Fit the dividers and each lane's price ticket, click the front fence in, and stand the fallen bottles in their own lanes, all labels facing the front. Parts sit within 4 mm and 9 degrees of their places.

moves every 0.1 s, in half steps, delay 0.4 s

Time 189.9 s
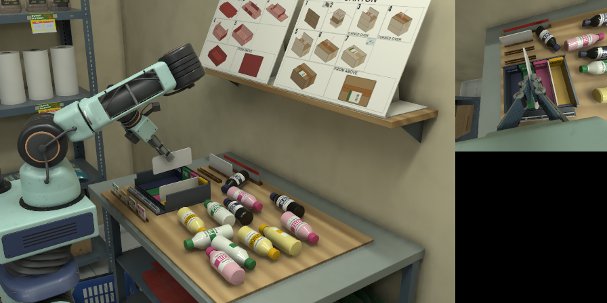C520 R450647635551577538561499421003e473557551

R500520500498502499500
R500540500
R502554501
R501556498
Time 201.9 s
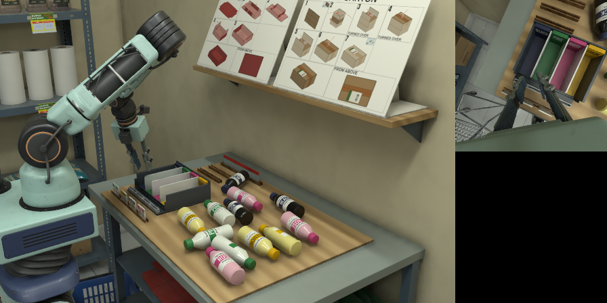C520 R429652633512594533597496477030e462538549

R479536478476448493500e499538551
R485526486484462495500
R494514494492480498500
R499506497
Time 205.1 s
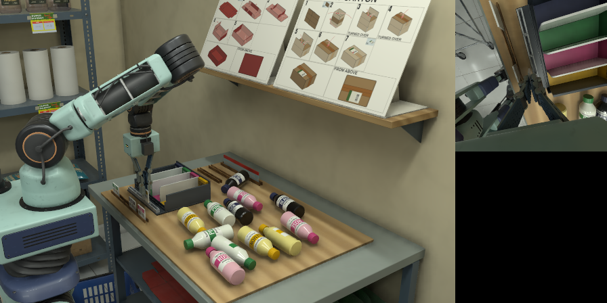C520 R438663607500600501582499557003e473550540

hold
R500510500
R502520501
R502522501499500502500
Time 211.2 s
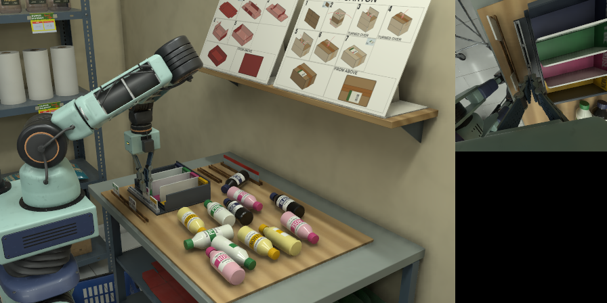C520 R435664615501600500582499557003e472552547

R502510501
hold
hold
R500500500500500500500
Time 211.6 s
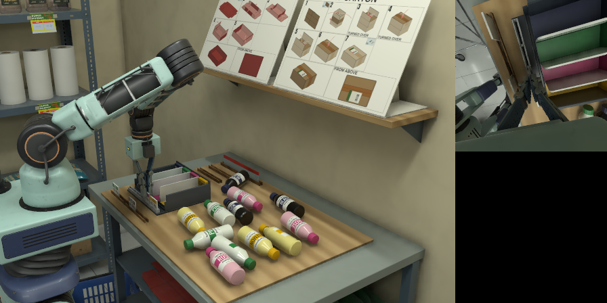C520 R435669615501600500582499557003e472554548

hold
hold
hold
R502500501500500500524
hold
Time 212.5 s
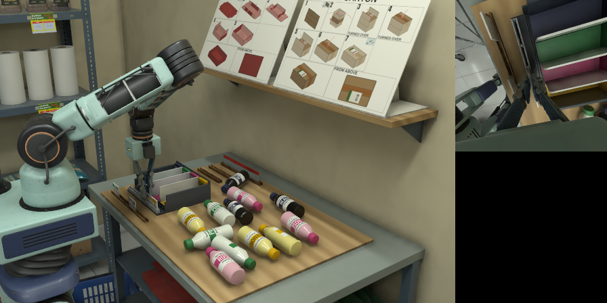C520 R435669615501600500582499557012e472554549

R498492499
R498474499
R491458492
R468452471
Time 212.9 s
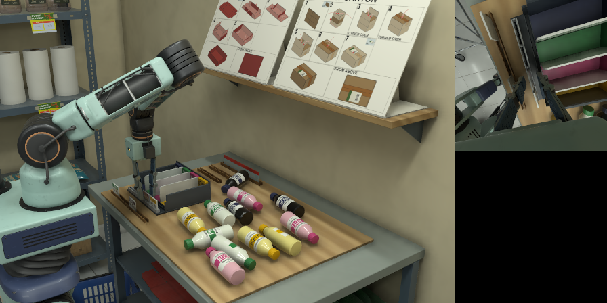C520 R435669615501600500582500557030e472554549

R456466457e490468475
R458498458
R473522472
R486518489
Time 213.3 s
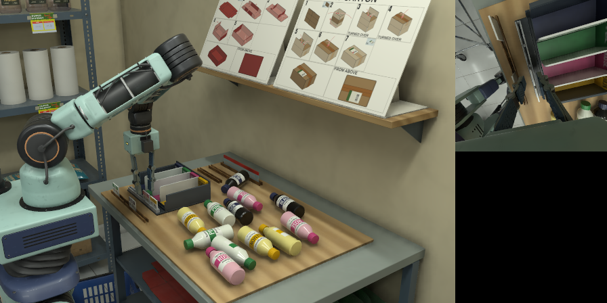C520 R434662614501600500582499557030e471551547

hold
hold
hold
R499518502
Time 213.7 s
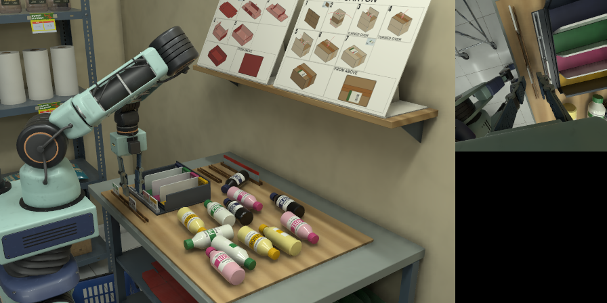C520 R426662606501600500582499557030e469546545

R496534502501500498500
R496540502
R498536499e508522517
R500522500
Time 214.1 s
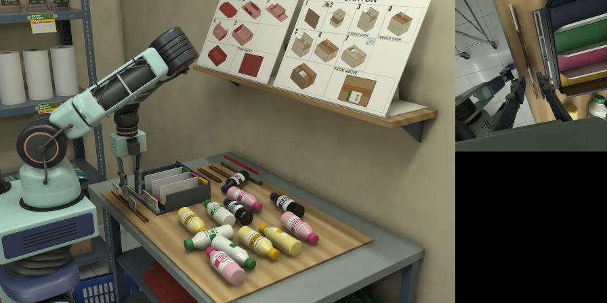C520 R426663606501600500582499557030e469547545

hold
R500500500
hold
R500500500500500500470
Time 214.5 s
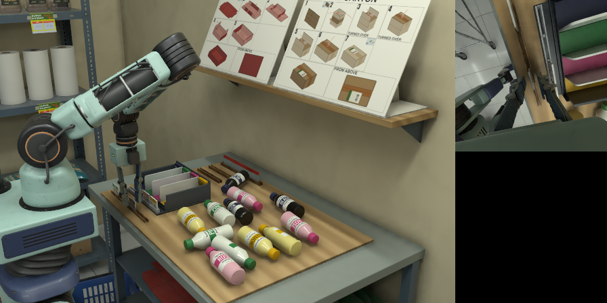C520 R425671606501600500582499557030e470550550

hold
hold
hold
hold
hold
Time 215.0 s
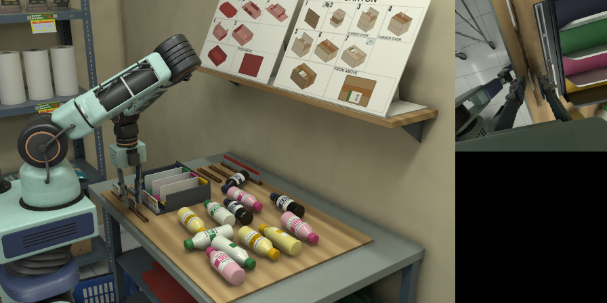C520 R425671606501600501582499557030e471551550

hold
hold
R500496500
R500480504
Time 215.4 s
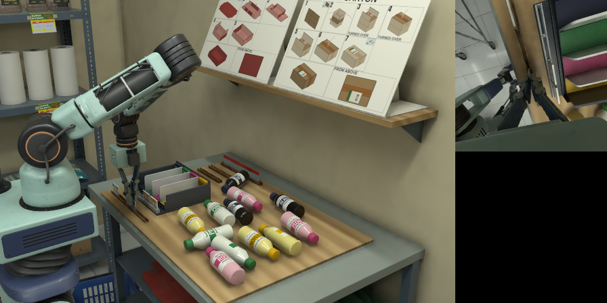C520 R425671607501600500582499557003e471551550

R497464517
R491468553
R484482591e483520562
R479492611e480534579
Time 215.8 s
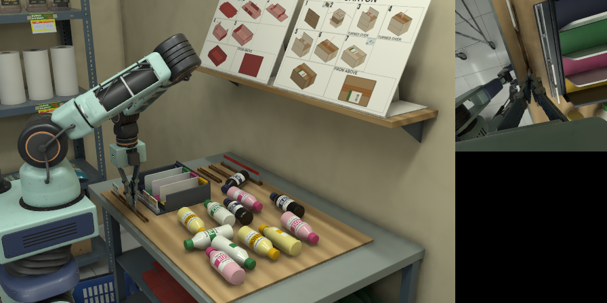C520 R425670607501600500582499557003e471551550

R479492607e475530576
R485492582e477522556
R490496559e484516537
R496500530
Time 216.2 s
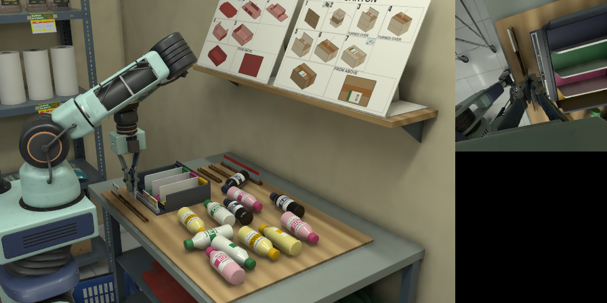C520 R423665621501600500582499557003e468551556

R499500509
hold
hold
R500508500
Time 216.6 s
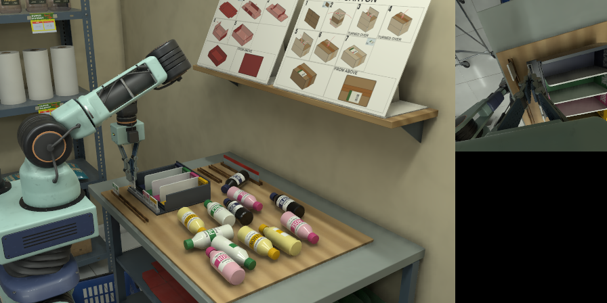C520 R420664637502600500582499557003e463557570

R500518500
R500520500
R500518500
R500518500
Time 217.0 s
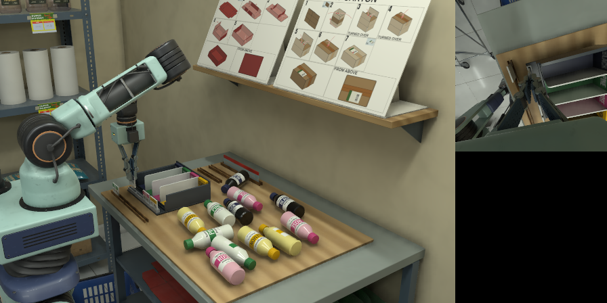C520 R420664638502600501582498557003e463557570

R500516500
hold
R500502500
hold
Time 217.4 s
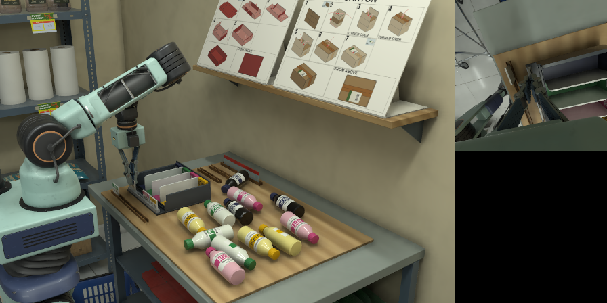C520 R420667638502600500582498557003e463559571

hold
R500502500
R500508500
R500512500
R500500500
hold
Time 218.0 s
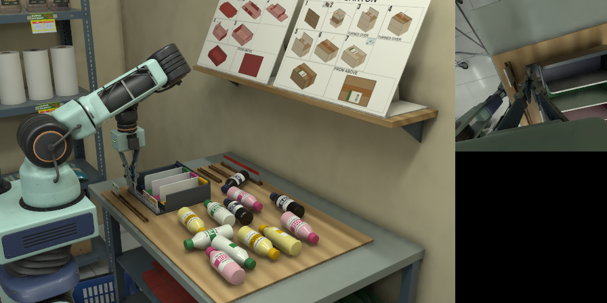C520 R420670638502600501582498557003e463560572

hold
hold
hold
hold
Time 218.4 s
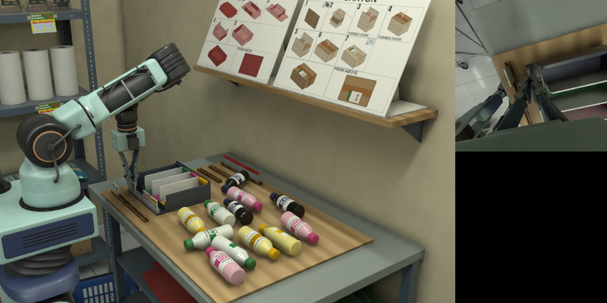C520 R420669638502600501582498557003e463559572

R500500500500500500524
hold
hold
hold
hold
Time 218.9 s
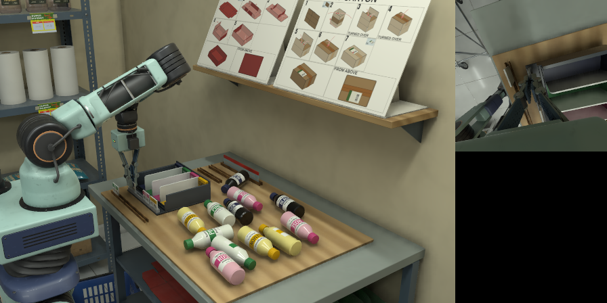C520 R420670638502600501582498557003e462559572

hold
R500492500
R501470498
R487452494
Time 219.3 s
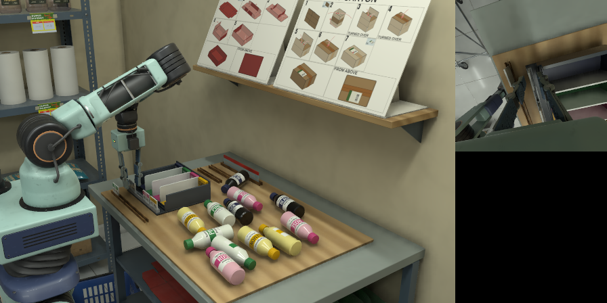C520 R420670638502600501582498557030e462559572

R455448489497500501500
R434466485e477480514
R439500489e482500522
R459522491
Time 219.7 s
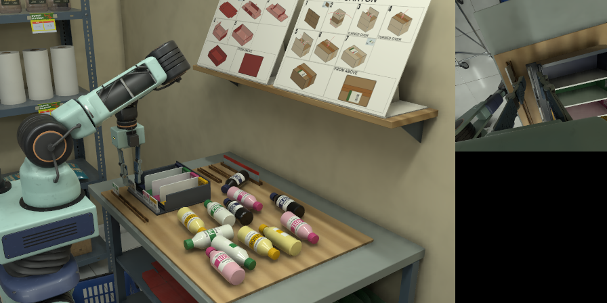C520 R420665637502600501582498557030e462558571

R482518496
hold
hold
hold
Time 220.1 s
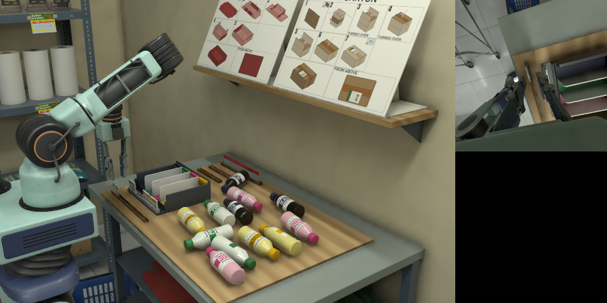C520 R408661635502600500582499557030e458553573

R502516501
R502532501
R500538500
R500534500
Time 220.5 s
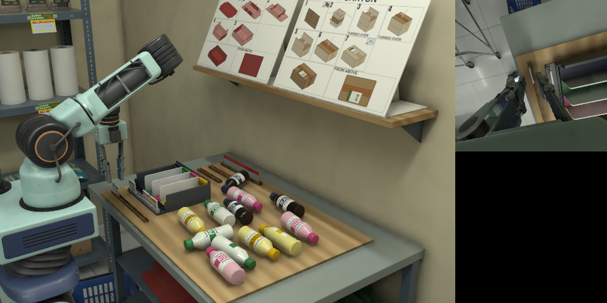C520 R406663635502600499582499557030e457554575

R500520500
hold
R500500500
hold
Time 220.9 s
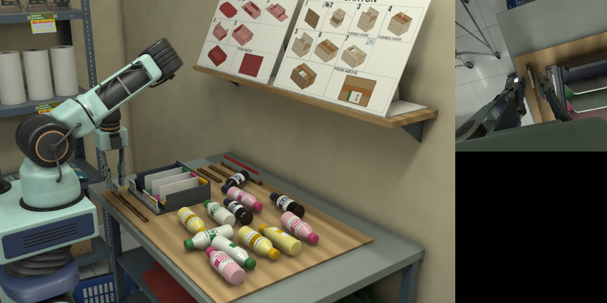C520 R406669635501600499582499557030e457557577

R500500500500500500470
hold
hold
hold
hold
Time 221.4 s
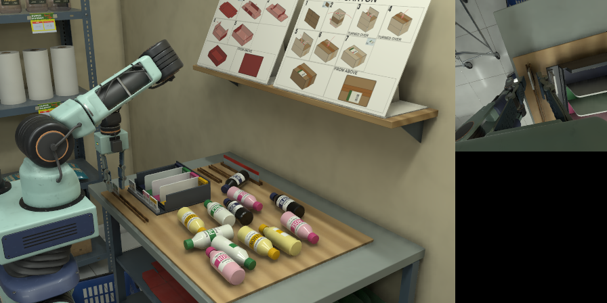C520 R407671635501600499582499557030e457558577

hold
R500496500
R500480500
R505462499e507486485
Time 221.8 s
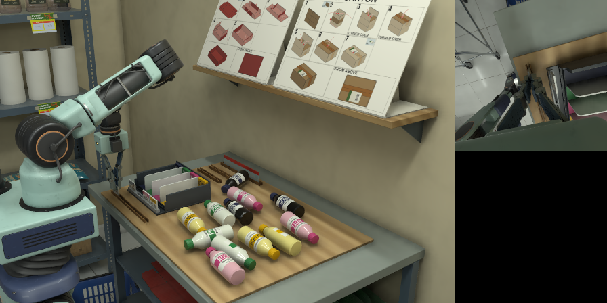C520 R407671635501600499582499557003e457558578

R528452489
R555452479
R577470470
R586494466e537498439
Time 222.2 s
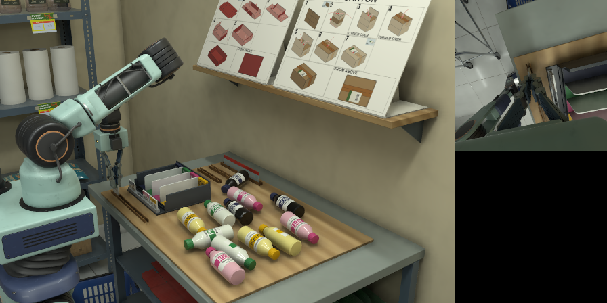C520 R407668635502600500582499557003e457557577

R568514473
R543522484
R518514494
R505506499
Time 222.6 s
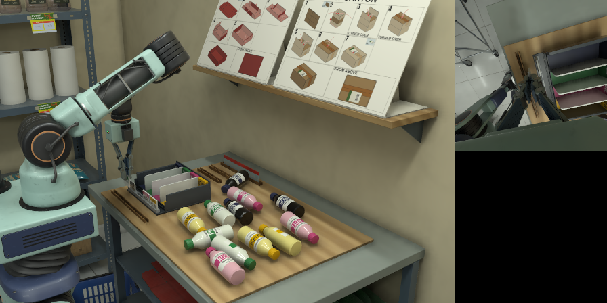C520 R419660630501600500582499557003e462551566

hold
R500500500
R500500500
R499510497
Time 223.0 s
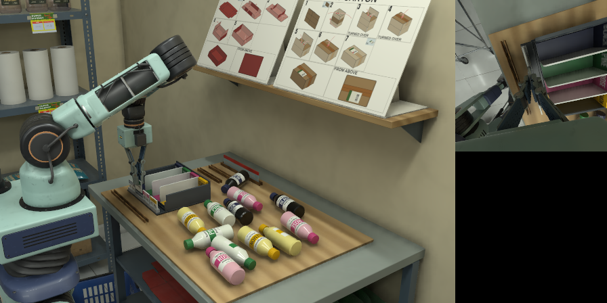C520 R427663626501600499582500557003e467553559

R499520497
R499522497
R500520500503500499500
R500518500
R500516500
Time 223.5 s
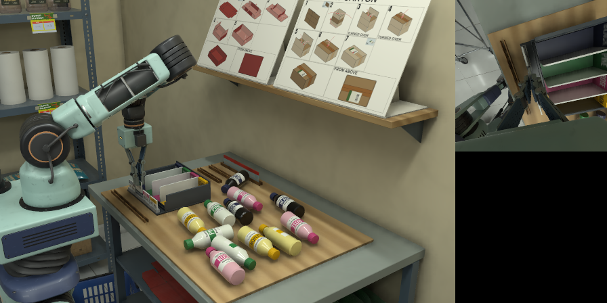C520 R428664626501600499582499557003e467553560

R500510500
hold
hold
R500500500
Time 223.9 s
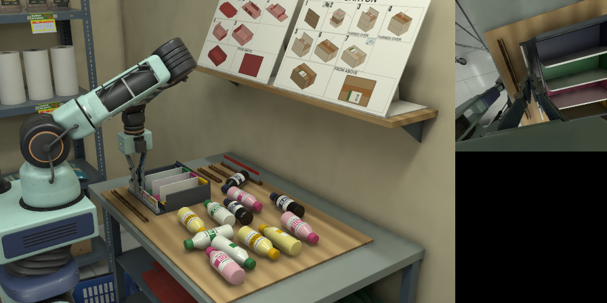C520 R428668626502600500582499557003e468555561

hold
hold
hold
R500500500500500500524
hold
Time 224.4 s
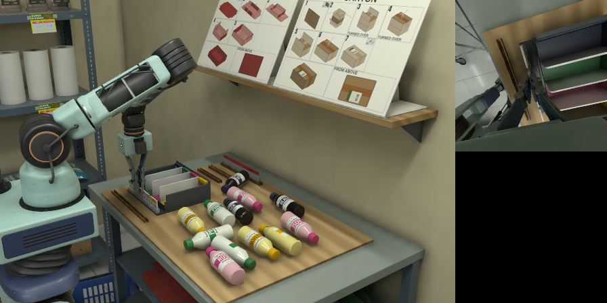C520 R428669626502600500582499557003e467555561

hold
hold
hold
hold
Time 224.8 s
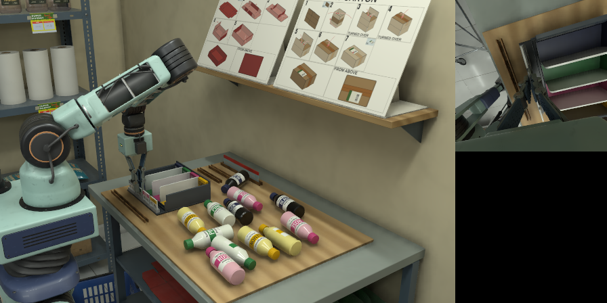C520 R428669626502600500582499557007e468555561

R500494500
R500476500
R507452504502498501500
R522428511508498502500e503468457
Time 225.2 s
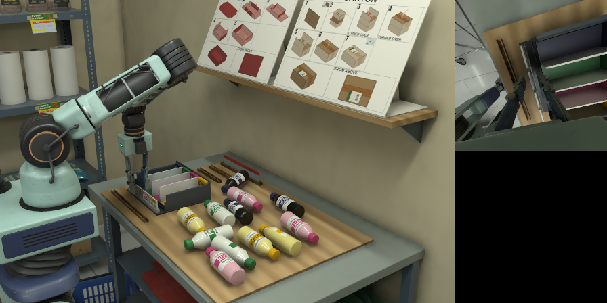C520 R428669626502600500582499557030e468555561

R545424523515498502500e511472439
R573446538525496501500e523494435
R595472551529496502500
R606492557532496501500
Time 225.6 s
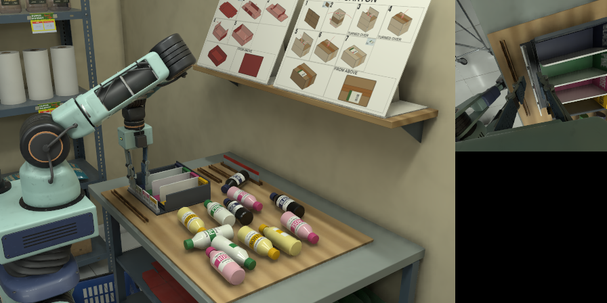C520 R429662627501600502582498557030e467552559

R607498558532494501500e534540448
R607500556532496501500e536552452
R607502556531496500500e534560460
R603506554529496499500e528560470
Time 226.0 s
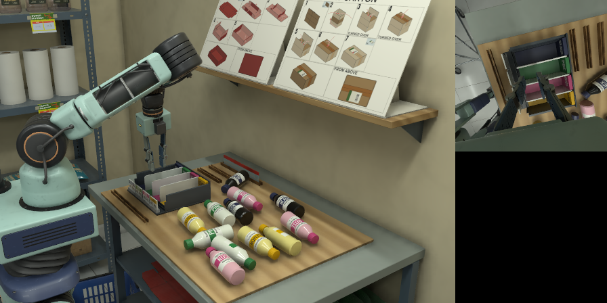C520 R445652635499598520580489558030e471550545

R602514555526498500500e525570482
R603524554521498501500e522578499
R601532553515498502500e516582517
R600534554510500503500e508584537
